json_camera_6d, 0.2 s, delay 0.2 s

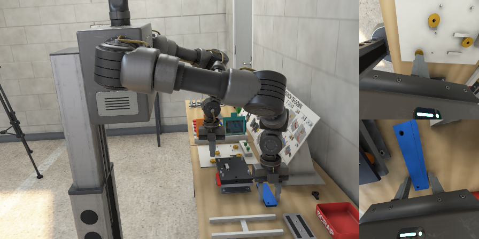R 309 268 1116, 6 95 32, 100 -6 -1, 46. L 142 147 1395, 6 95 32, 99 -1 -17, 0. Base. Camera 637, -6 -95 -32
{"right": {"position": [0.309, 0.268, 1.116], "rotation": [-0.012, -0.320, 0.947, 0.998, -0.057, -0.007], "gripper": 0.046}, "left": {"position": [0.142, 0.147, 1.395], "rotation": [0.159, -0.324, 0.933, 0.985, -0.006, -0.170], "gripper": 0.000}, "base": [0.000, 0.000, 0.000]}

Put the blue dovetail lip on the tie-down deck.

{"right": {"position": [0.309, 0.270, 1.117], "rotation": [-0.012, -0.320, 0.947, 0.998, -0.059, -0.007], "gripper": 0.046}, "left": {"position": [0.142, 0.147, 1.395], "rotation": [0.159, -0.324, 0.933, 0.985, -0.006, -0.170], "gripper": 0.000}, "base": [0.000, 0.000, 0.000]}
